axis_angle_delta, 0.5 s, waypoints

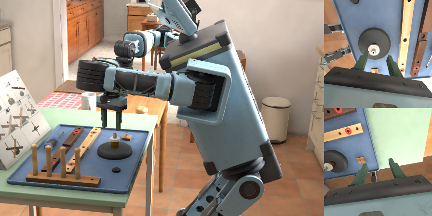R 384 -251 166, 0 0 -100, 0 -100 0, 60. L 389 0 117, 0 0 -100, 93 -36 0, 52. Base. Camera 46 1662 759, 8 -95 -32, -99 -10 4

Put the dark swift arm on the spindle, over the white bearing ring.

right position: -3.3 10.0 -8.2; gripper: 3.0
left position: 16.4 -1.4 -3.7; rotation: 0.00 0.00 1.00 18.1
base: 0.0 0.0 0.0
